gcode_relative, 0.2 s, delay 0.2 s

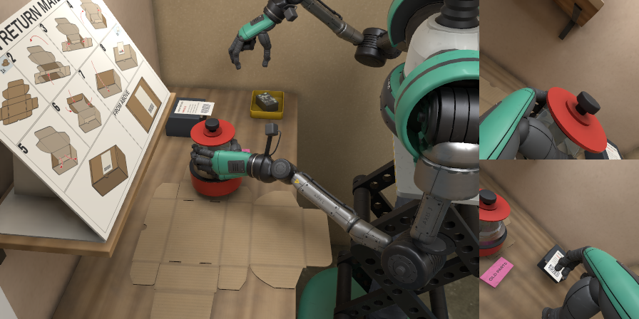R 457 -265 253, 0 1 -100, 96 29 0, 60, tips 15 9 125, 24 84 126, 6 84 125, -10 40 66, -21 39 60. L 505 -15 139, 57 -79 -22, -81 -58 -3, 83, tips 15 3 125, 20 -95 126, 4 -94 125, -13 -94 122, -28 -93 108. Base. Camera 238 883 839, 17 -76 -62, -98 -22 0

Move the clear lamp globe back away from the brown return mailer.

T2 G91 G1 X0.0 Y0.3 Z-0.2 A0.0 B0.0 C0.0 S68.3
